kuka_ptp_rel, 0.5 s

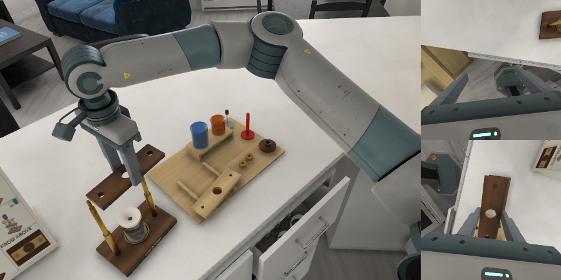R joints 108 26 -96 84 -74 94 -28, 664 -136 293, 0 0 -100, 100 -9 0, 55. L joints 109 46 -96 103 105 -94 57, 590 261 275, 0 0 -100, 0 -100 0, 128. Torso joints 800. Base. Camera 230 130 829, 43 -58 -70, -84 -54 -7

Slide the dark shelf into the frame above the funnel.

R: PTP_REL {A1 -0.32, A2 -1.01, A3 0.11, A4 -0.40, A5 -0.06, A6 -0.06, A7 0.28}
R: GRIP(48.3)
L: PTP_REL {A1 -0.02, A2 0.03, A3 0.00, A4 -0.03, A5 -0.01, A6 0.01, A7 -0.06}
